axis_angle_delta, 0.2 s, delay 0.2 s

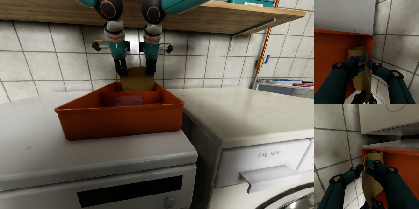R 710 -71 120, 73 -1 -69, -69 2 -73, 3, tips 0 -15 147, 12 6 147, -12 6 147. L 708 48 120, 72 -1 -69, 69 0 72, 0, tips 0 8 143, 12 -8 146, -12 -8 146. Base. Head -10 18. Camera 189 -16 118, 94 -16 -31, -17 -99 0

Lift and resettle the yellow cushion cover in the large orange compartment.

right position: -2.3 0.1 -1.8; rotation: 0.00 1.00 0.01 8.0; gripper: 0.0; thumb: 0.0 3.2 -1.8; index: 0.0 -2.4 -1.3; middle: 0.0 -2.3 -1.3
left position: -2.2 0.1 -1.8; rotation: 0.00 1.00 0.01 8.1; thumb: 0.0 -2.3 -1.3; index: 0.0 2.0 -1.0; middle: 0.0 1.9 -1.0
base: 0.0 0.0 0.0
